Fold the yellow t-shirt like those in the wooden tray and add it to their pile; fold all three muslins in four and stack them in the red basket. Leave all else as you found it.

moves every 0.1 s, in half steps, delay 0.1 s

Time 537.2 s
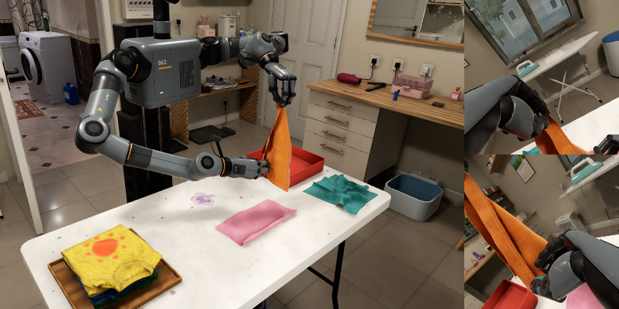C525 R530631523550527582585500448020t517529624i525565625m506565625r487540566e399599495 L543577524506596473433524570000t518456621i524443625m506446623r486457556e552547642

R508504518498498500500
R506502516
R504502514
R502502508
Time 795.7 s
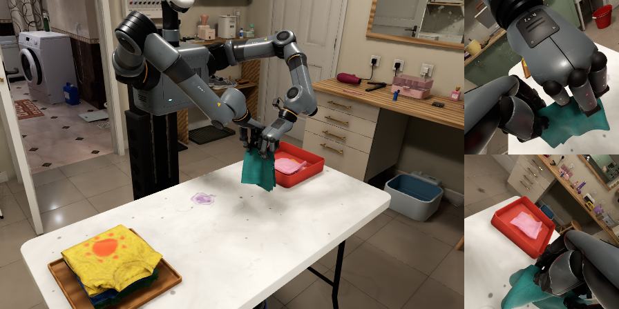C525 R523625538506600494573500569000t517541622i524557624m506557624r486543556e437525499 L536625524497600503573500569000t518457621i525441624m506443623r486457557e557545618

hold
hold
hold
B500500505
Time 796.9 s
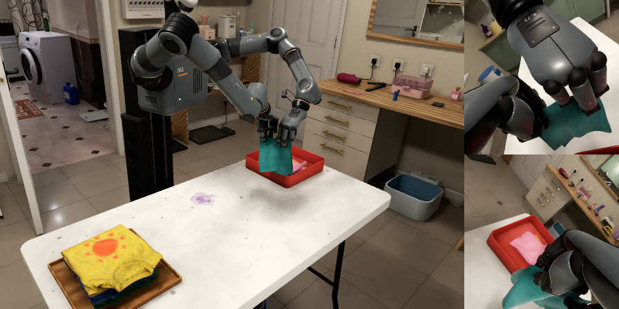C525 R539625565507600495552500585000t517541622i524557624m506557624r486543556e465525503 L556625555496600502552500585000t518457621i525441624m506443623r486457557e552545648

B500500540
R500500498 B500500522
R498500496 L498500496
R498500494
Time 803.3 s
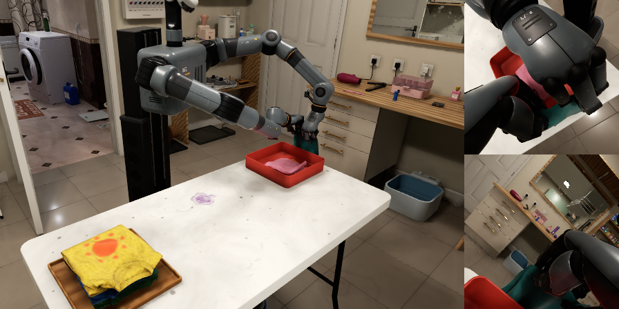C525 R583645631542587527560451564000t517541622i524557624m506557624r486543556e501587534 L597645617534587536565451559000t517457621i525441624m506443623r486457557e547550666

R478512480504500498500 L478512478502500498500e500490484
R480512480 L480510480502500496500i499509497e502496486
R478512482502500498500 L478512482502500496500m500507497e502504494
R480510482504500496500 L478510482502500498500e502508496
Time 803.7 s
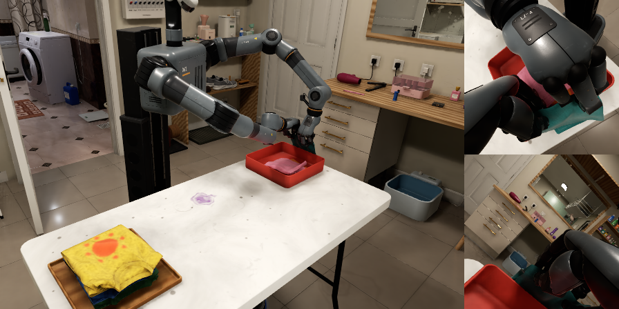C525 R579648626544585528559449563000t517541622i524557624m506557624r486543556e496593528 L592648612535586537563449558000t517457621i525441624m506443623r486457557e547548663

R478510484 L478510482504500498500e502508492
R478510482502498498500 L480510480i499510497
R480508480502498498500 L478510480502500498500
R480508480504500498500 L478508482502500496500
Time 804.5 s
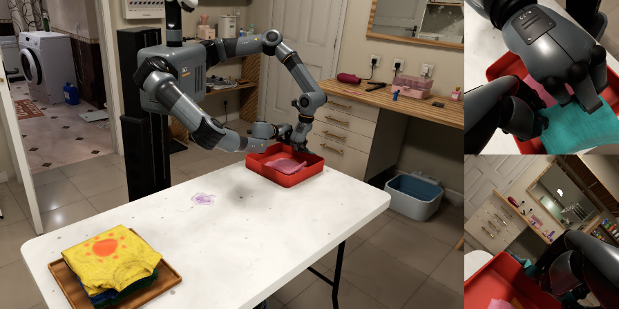C525 R570651618547582532556444561000t517541622i524557624m506557624r486543556e485604518 L583652604539583540562444555000t517457621i525442624m506444623r486457557e548549658

Lm500508497
hold
hold
hold
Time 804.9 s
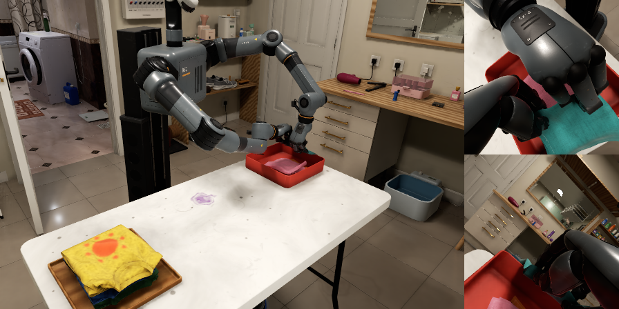C525 R570651618547582532556444561000t517541622i524557624m506557624r486543556e485604518 L583652604539583540562445555000t517457621i525442624m506444624r486457557e548549657

hold
hold
R494502494502500498500 L494502492502500498500
R486502486504500496500 L488502484504500496500
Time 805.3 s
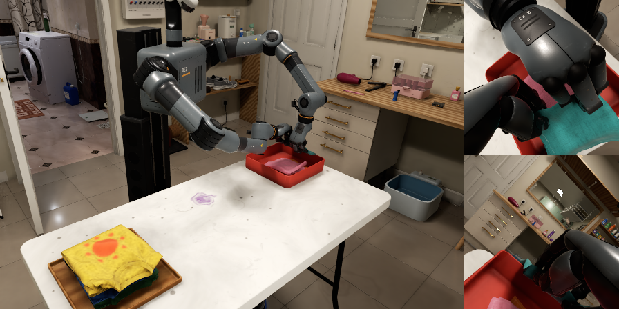C525 R570651618547582532556444561000t517541622i524557624m506557624r486543556e485604518 L583652604539583540562444555000t517457621i525442624m506444624r486457557e548549657

R484502480 L484502480504500496500
R484502482504500496500 L484502480504500496500
R486504486504498496500 L484504484
R486506484 L484506486502500496500
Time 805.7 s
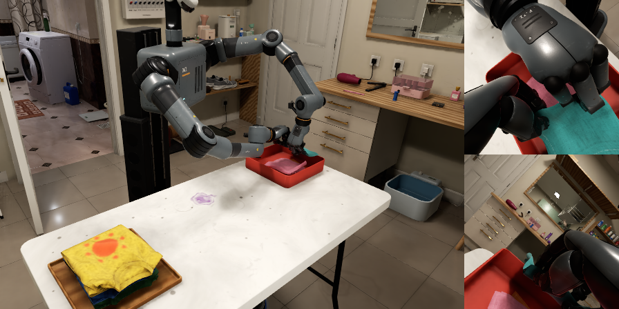C525 R567652614549580534555441559000t517541622i524557624m506557624r486543556e478610516 L580653600541581543560441554000t517457621i525442624m506444624r486457557e548548653

R486504486502500496500 L486504486502500496500
R486502486504500496500 L486504484504500496500
R484504486504500498500 L484504484
R484504484502500498500 L484504486502500498500
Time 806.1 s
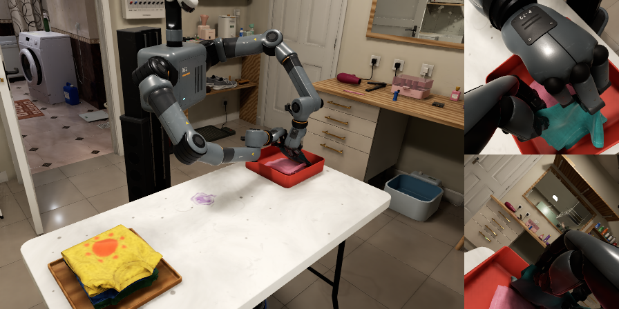C525 R564653611550578536553439559000t517541622i524557624m506557624r486543556e470616515 L577654597543579544559438552000t517457621i525442624m506444624r486457557e548547649

R484504486502500496500 L484504486502500498500
R484504488 L484504486502500498500
R484504488502500498500 L484504486502500498500
R486504486502500498500 L484504486
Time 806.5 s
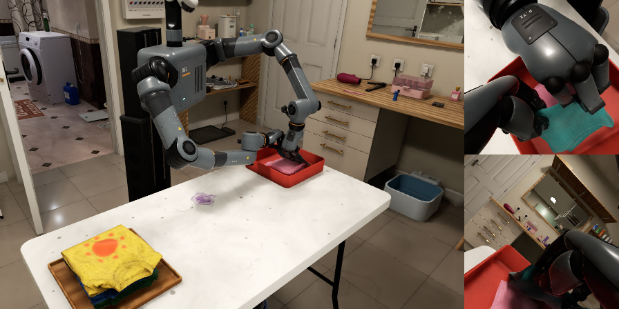C525 R560654608552577537552437558000t517541622i524557624m506557624r486543556e462621515 L574655594544577546558437551000t517457621i525442624m506444624r486457557e547547646

R486504488502498498500 L486504488502500498500
R488504488502498498500 L486504488
R488504490502500498500e462526519 L488506488502500498500
R490506490502500498500e462524521 L490506490
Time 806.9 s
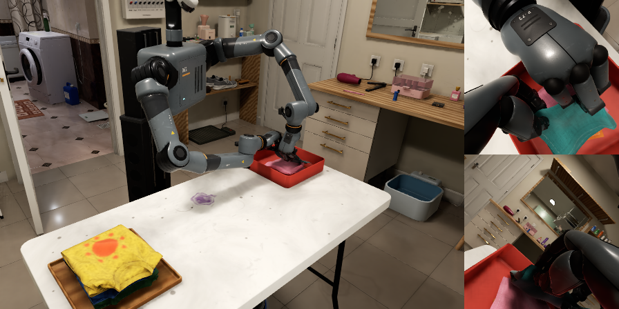C525 R558655605553576539551436557000t517541622i524557624m506557624r486543556e455625516 L571655591545576547557435551000t517457621i525442624m506444624r486457557e547547642

R490508490502500498500e470518518 L490506492
R492506492e476514512 L490506492500500498500
R492508494e480512510 L492508494
R492510494e482510510 L492508494
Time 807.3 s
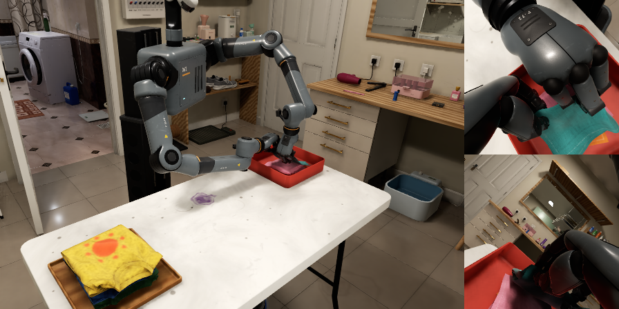C525 R556657603554575539550434557000t517541622i524557624m506557624r486543556e448630520 L569657589546575547556434550000t517457621i525442624m506444624r486457557e546548640

R492510494e480510512 L492510494502502500500
R494510494502500498500e480510514 L494512494
R494510494e482510516 L494512496
R494512496e484510516 L494512496500500498500
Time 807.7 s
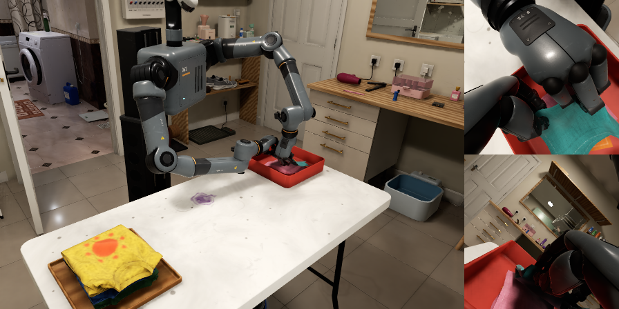C525 R554659602554574540549434556000t517541622i524557624m506557624r486543556e444632522 L568659588546575547556434549000t517457621i525442624m506444624r486457557e546549637

R496512498e486510516 L496512496
R496512496 L496510496
L498506498
hold
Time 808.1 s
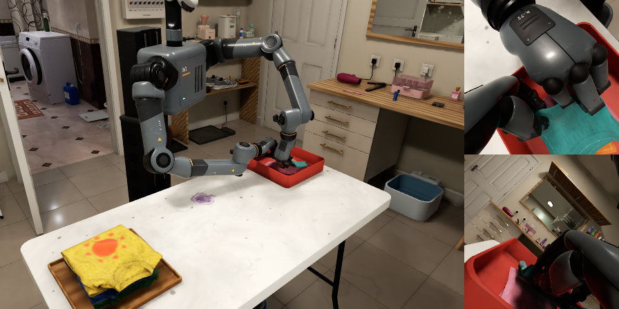C525 R553661601554574540549434556000t517541622i524557624m506557624r486543556e441634525 L567662587547574547556433549000t517457621i525442624m506444624r486457557e546550636

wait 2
R500500500
L500500498
hold
L498500498
hold
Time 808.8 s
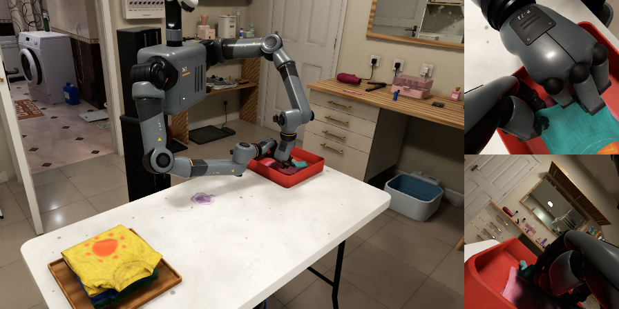C525 R553661601554574540549434556000t517541622i524557624m506557624r486543556e441634526 L567662587547574547556433549000t517457621i525442624m506444624r486457557e546551635

hold
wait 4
R498504500 L500504500
R498508498 L498506498
R496508498 L496508498
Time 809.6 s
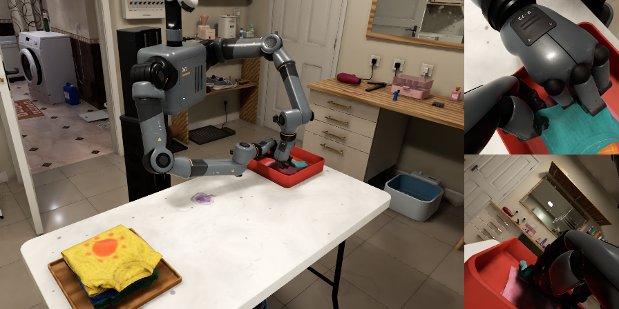C525 R553662601554574540549434556000t517541622i524557624m506557624r486543556e441634526 L567662587547574547556433549000t517457621i525442624m506444624r486457557e546551635

R496506498498500502500 L496506496498500502500
R498504498 L498506498
R498502498 L500504498t502487495i499509497m500507496
R498502498500500502500t501513495i499491497m500493497 L498500498500500502500t501490496i499508497m500506497
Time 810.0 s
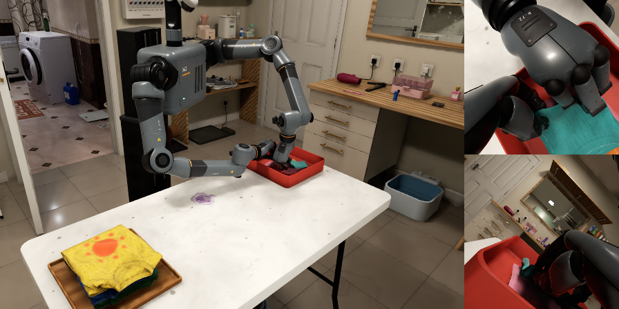C525 R553663600553575539550435557000t517541622i524557624m506557624r486543556e440634525 L566664586546575547557434550000t517457621i525442624m506444624r486457557e546552635

R498500498498500502500t501512496i499492497 L498498500498498502500t501491497i499507497m500505497
R498498500498500502500t501508498i500494498m500495498r500499502 L500498500498498502500t501495498i500506498m500503498r500501502
R498498500498500502500t500499500i500500499m500500499r500498506 L500500500498500502500t500503501i500501500m500499500r500502506
R500498500498502502500t500493501i500503500m500503500r500499507 L500498498498500502500t500509502i500498500m500496501r500501506
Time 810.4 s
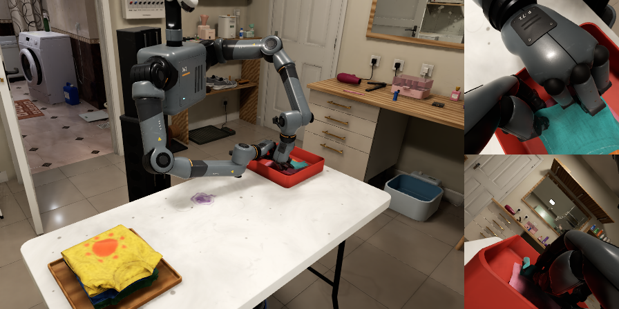C525 R552663600552576539551436557000t517541622i524557624m506557624r486543557e441633523 L566664586545576546557435551000t517457621i525442624m506444624r486458557e546552636

R500498500498500502500t499492501i500503500r500499505 L498498500498500502500t499510502i500497500m500495501r500501506
R500498500498500502500t499491501i500505500m500506501r500499505 L500498500498500502500t499510501i500495500m500495500r500501505
R500498498498500502500t500495501m500504501 L500498500498500502500t500505500i500497500
R498498500498500504500t500496500i500504500m500504500 L500496500498500502500t500504500i500497500m500497500r500500502
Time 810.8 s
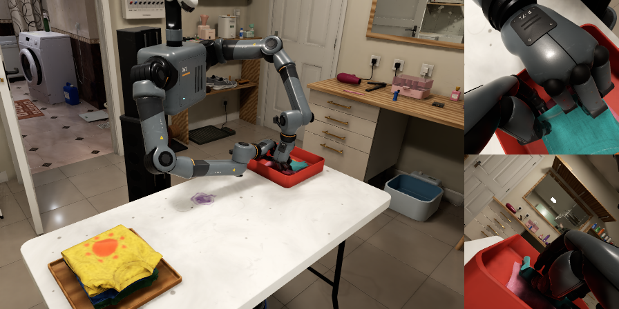C525 R552663600552577537552437558011t517533623i525560624m506560624r487541564e444631520 L565663586544578545558437552012t517467623i525439624m506439625r487460565e547553637

Rt500497500m500503500 L498496500498500504500i500498500m500497500
R498498500498500502500t500497500i500503501m500503500 L498498500498500504500t500503500i500497500m500496500
R498498500496500502500 L498498500496500502500
R498496500496500504500i500502500 L498498498496500504500
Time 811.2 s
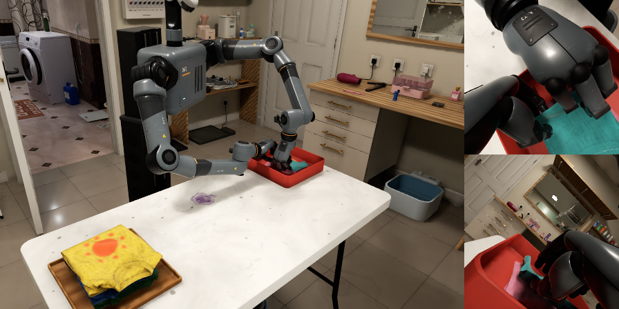C525 R552663600550579536553439559020t517529623i525564624m506565624r487540566e447628516 L565663586542579544559439553019t517471623i525436624m506435624r487460567e547553638

R496496498494500506500t500499500m500501500 L498496496494500506500t500501500i500499500
R494496496494500508500 L496496496494500506500
R494498492494502508500 L494496494494500506500
R492496494494502508500 L492496494494500508500
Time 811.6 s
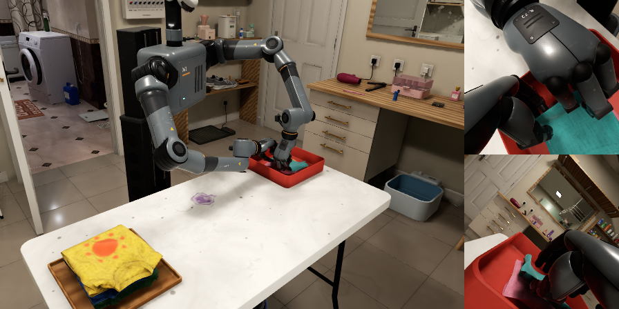C525 R551662599547582533556443561022t517528623i525566624m506566625r487540566e456617507 L565662585539582541561443555022t517472623i525434624m506433624r487460567e548553641

R492494494494500508500t500499500i500501500e556426471 L494492496492500508500t500501500i500499500
R494488498492500510500e566416479 L494490496490500510500
R496486496488502512500m500501500e572402485 L496486496490498512500m500499500
R496482494486502514500 L498480498488498514500
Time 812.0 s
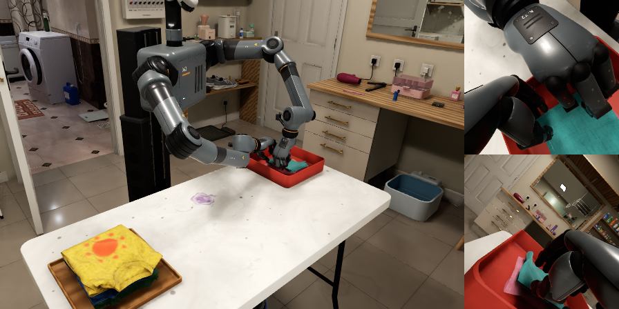C525 R550660599543586529559450563023t517527623i525567624m506566625r487540566e469602500 L563661583534587536565451558023t517473623i525433624m506433624r487460567e548555645

R498478492486502514500t500499500 L496476498488500514500t500501500
R498474494486502516500 L498472498488500514500
R498470498486502516500t500499500i500501500m500501500 L498468500486500514500t500502500i500499500m500499500
R500466500484502514500 L500466502486498514500
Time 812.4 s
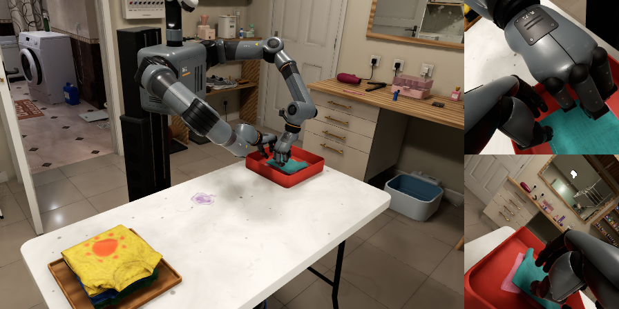C525 R549656597534592519565462566025t516526623i525567624m506567625r487540566e482581500 L562656582525593528569463562024t516473623i525433624m506433624r487460567e549555651

R502464502484502516500t500498500i500502500m500502500 L502464502486498516500i500498500m500498500
R502460504484502516500 L504460502486500516500t500501500
R502456502484502516500i500502500m500502500 L504458504486500516500t500502500i500498500
R504452502484502516500 L504452504486498516500m500499500
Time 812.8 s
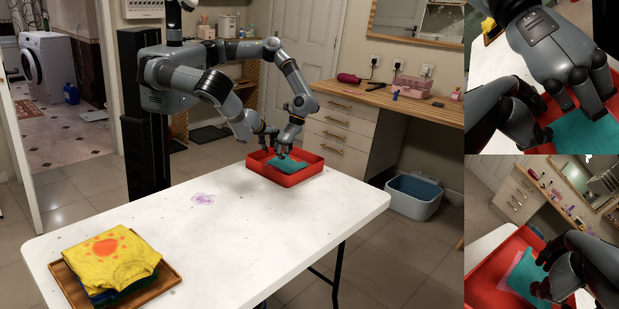C525 R549648597524597508569477568028t516525623i526569624m506569625r487540566e491559507 L562648582514597518572478566028t516475623i526431624m506431624r487460567e549556659

R504452502486502516500 L504452504486498514500
R502468504492502510500 L502470504490500510500
L500490502
hold
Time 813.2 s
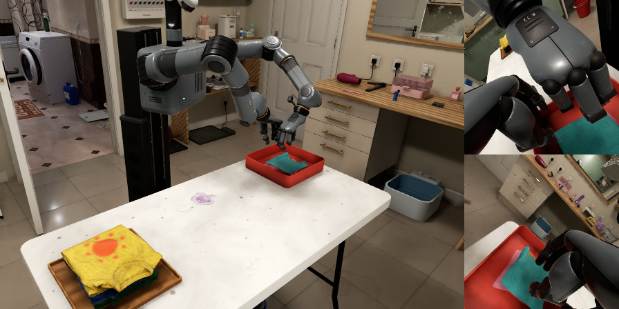C525 R549639597514599499572491569030t516524623i526570625m506570625r487540566e493539517 L562639583504600508573491568030t516476623i526430624m506430624r487460567e548556666

hold
R500500498
hold
R494494494500502500500t500496500i500503500m500503500e496486502 L504494506498498500500t500503500i500497500m500497500
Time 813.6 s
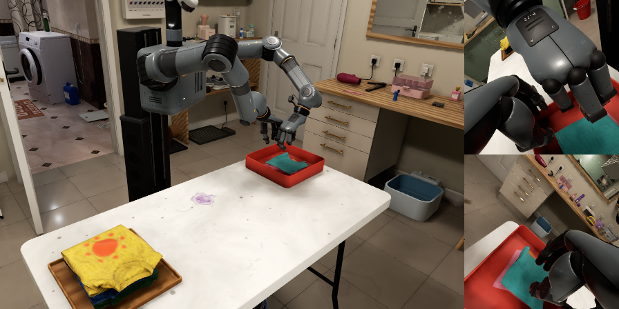C525 R549639597514599499572491569030t516524623i526570625m506570625r487540566e494539517 L562640583504600508573492568030t516477623i526430624m506430624r487460567e548556666

R486484482502504502500e484478490 L512484510496492504500
R480476474502506502500t500494500i500505500m500505500 L518476516492488506500t500505500i500495500m500495500
R478476470504508502500 L520474520490488508500
R480478470504508502500t500495500i500504500m500504500 L520474520490488508500t500505500i500495500m500495500
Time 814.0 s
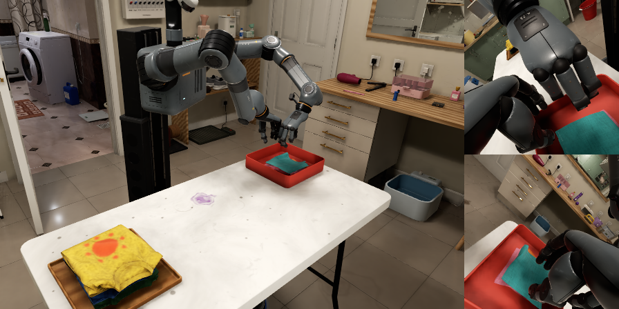C525 R547637594513599500574491567037t516520623i526573625m506573625r487540566e490535515 L565637585501600505570496572036t516479623i526427624m506427624r487460567e547556669

R482478470502508502500t500496500i500504500m500504500 L522476520492488506500t500504500i500496500m500496500
R483478468502508502500t501496500i500504500m500504500 L522478520492488506500t501505500i500495500m500495500
R483480468504508502500t501495500i500505500m500505500 L520478520490488508500t501505500i500496500m500496500
R483480468504508502500 L520478520490488508500t500505500i500496500m500496500
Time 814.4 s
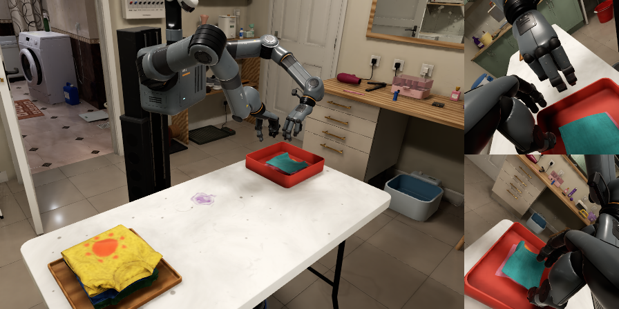C525 R543632587512599501578490562047t516515623i526578625m506579625r487540566e484532509 L569631589496600498563504578047t516485623i526421624m506421624r487460567e545556676

R483480468504508502500t500495500i500505500m500505500 L522478520492488506500t500505500i500496500m500496500
R485480468504508502500 L522480520492488506500t500504500i500496500m500496500
R485482468502506502500t500494500i501505500m500505500 L522480520490488508500t500505500i500495500m500495500
R487484466502508500500t500496500 L520480520492488506500
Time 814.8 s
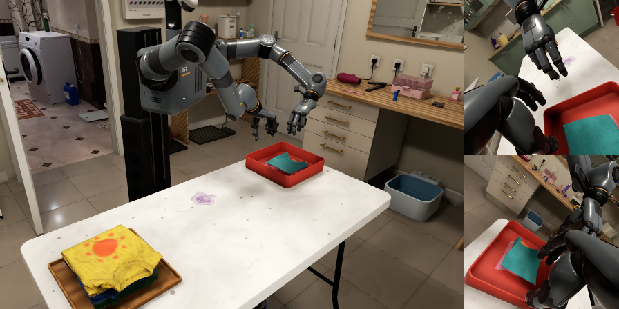C525 R539627580511599504582489557057t517510623i527584625m506584625r487540566e475530503 L573627593491599490555513582058t517490623i527416624m506416624r487460567e543556681

R487484468504510500500t500495500i500505500m500505500 L520482520496488506500t500505500i500495500m500495500
R487484466504510500500m500503500 L520482520498488504500m500497500
R487484464504510500500t500495500i500505500m500505500e458492481 L518484520498488504500t500505500i500495500m500495500
R489486464504510500500e458492483 L518484520498486504500i500497500m500497500
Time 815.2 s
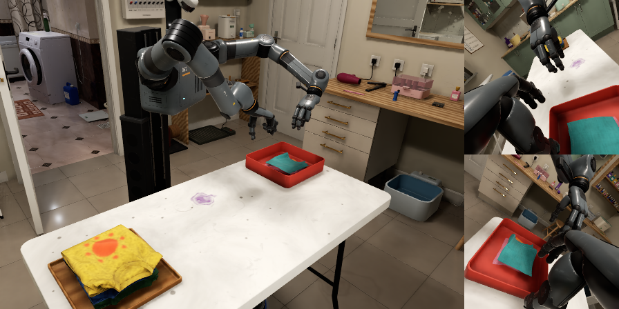C525 R536624573511599506585487551068t517505623i527589625m506589625r487540566e467528497 L578622597488598485547519586068t517495623i527411625m506411624r487460567e542556685

R491486464504510500500t500495500i500505500m500505500e456496481 L518484522498486506500t500505500i500495500m500495500
R491486464506510500500e454498481 L518484524498488506500i500497500m500497500
R491486462506510500500t500495500i500505500m500505500 L518484524500488504500t500505500i500495500m500495500
R493486462504510500500t500496500 L518484524500486504500i500497500
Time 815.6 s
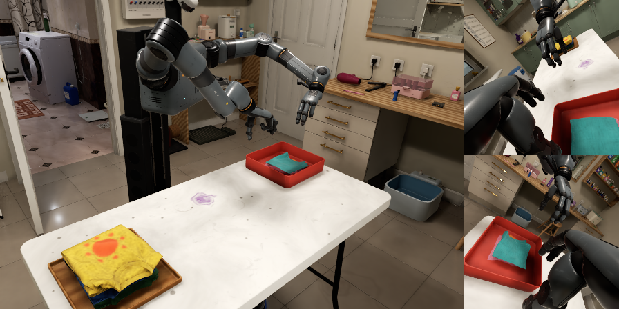C525 R534621565512599509589485544078t517500623i528594625m506594625r487540566e457528493 L581619602486597482537522590078t517500623i528406625m506406624r487460567e540556689

R493486462504510500500t500495500i500504500m500505500 L518484524498486504500t500505500i500496500m500495500
R493488460504510500500t500496500i500503500m500504500 L516488526498486504500i500497500e490488514
R495488460504510500500t500496500i500504500m500504500 L516488528498486504500t500504500i500496500m500495500
R495490460504510500500t500496500m500504500 L516486526498488504500t500503500i500497500
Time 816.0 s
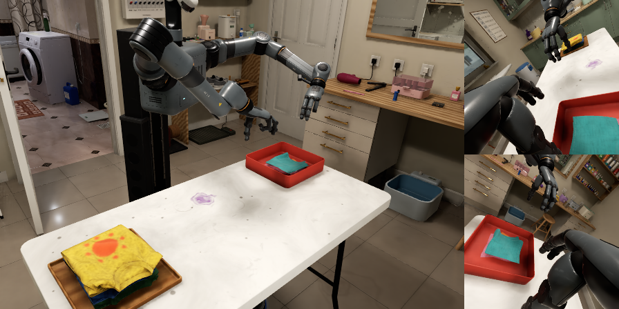C525 R532618556513599511592484536089t517494623i528599625m506599625r487540566e447528491 L585616607485597480527524593089t516506623i528401625m506401624r487460567e538554692

R497490460504510498500t500497500i500504500m500504500 L516488526498488504500t500504499i500496499m500496500
R497490458504510498500t500497499i500504499m500504500 L516490526498486504500m500497500
R497490458504510500500t500497499m500504500 L516490528498486504500t501504499i500496499m500496500
R497492468504508500500i500502499 L512490522498490504500
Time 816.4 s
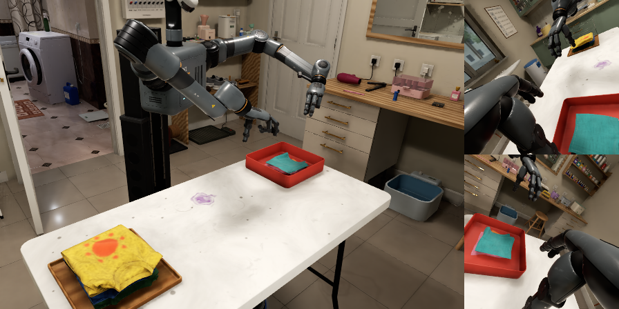C525 R531616547515598513594482529096t516489623i529604624m506604625r487540566e438529489 L589613613484596477517526595096t516510623i529397624m506396625r487460567e535553695

hold
Lm500499500
R502502500
hold
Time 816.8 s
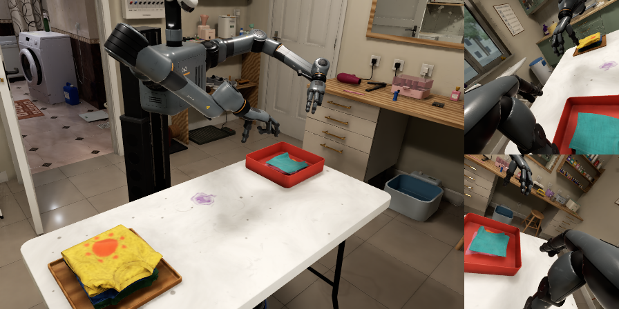C525 R531614543516598515595481525096t516488622i529603625m506607625r487540566e433531488 L590612616483595475512527595096t517513622i529394623m506394625r487460567e534553697

hold
B499500500
L500500500 B492500500
B480500500
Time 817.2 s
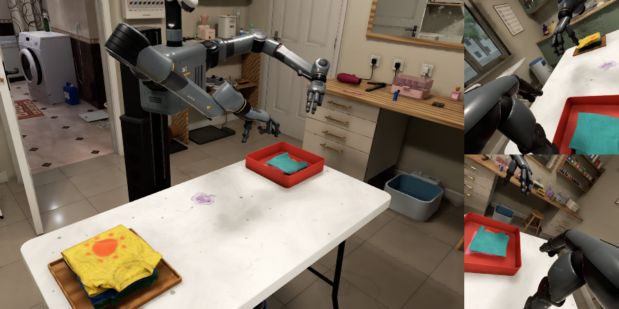C525 R531615543515598515595481525096t516488622i529603625m506607625r487540566e433531488 L590612616483595475512527596096t517513622i529394623m506393625r487460567e534553697

B465500500
B453500500
B445500500
B440500500
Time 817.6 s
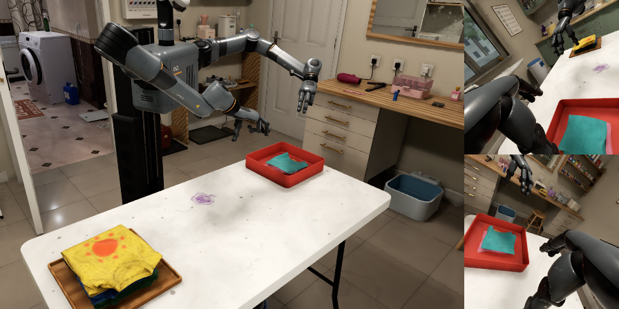C525 R519615548515598515595482525096t516488622i529603625m506607625r487540566e421531493 L578613621483595475512527596096t517513622i529394623m506393625r487460567e522553702

B440500500
B444500500
B451500500
B463500500
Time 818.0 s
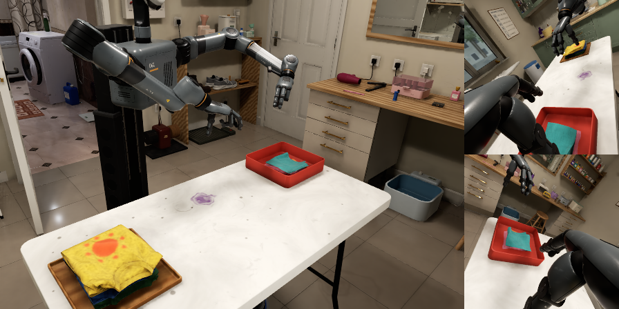C525 R495614558516598514595481525096t516488622i529603625m506607625r487540566e397531503 L554612631484595475512527595096t517513622i529394623m506393625r487460567e498553712

B476500500
hold
hold
B500500500
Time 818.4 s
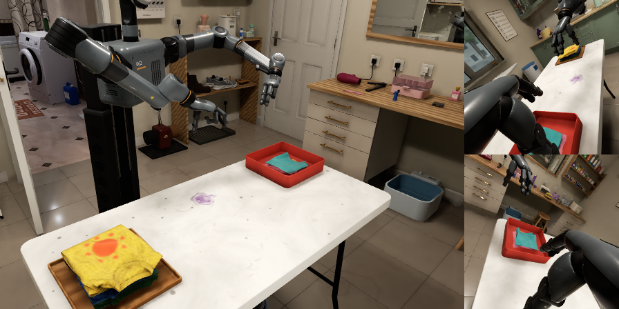C525 R484614563516598514595481525096t516488622i529603625m506607625r487540566e387531507 L543611636484595475513527595096t517513622i529394623m506393625r487460567e488553716

hold
hold
hold
hold
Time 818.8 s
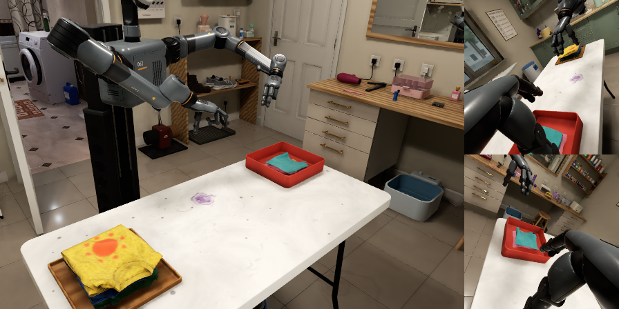C525 R485615563516598515595481525096t516488622i529603625m506607625r487540566e387531507 L544612635483595475512527595096t517513622i529394623m506393625r487460567e488553716

hold
hold
hold
hold
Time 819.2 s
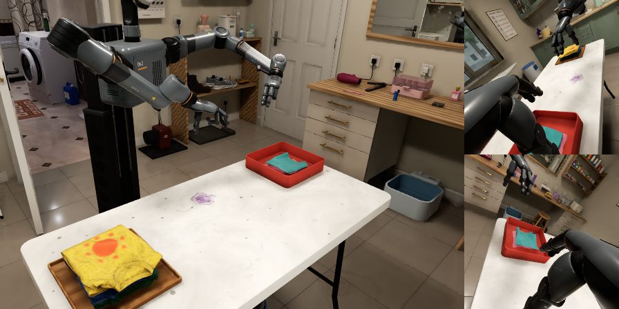C525 R485615563515598515595481525096t516488622i529603625m506607625r487540566e387531507 L544612635483595475512527596096t517513622i529394623m506393625r487460567e488553716

hold
hold
hold
hold
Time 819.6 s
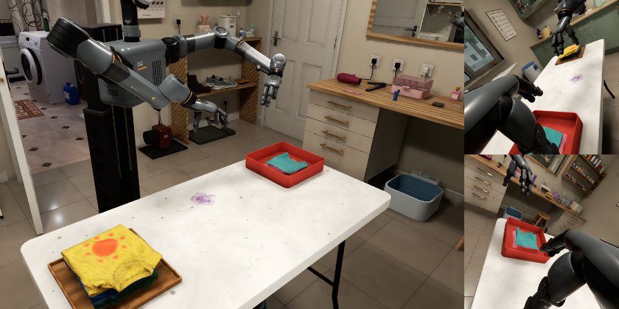C525 R485615563516598515595481525096t516488622i529603625m506607625r487540566e387531507 L544612635483595475512527596096t517513622i529394623m506393625r487460567e488553716

done
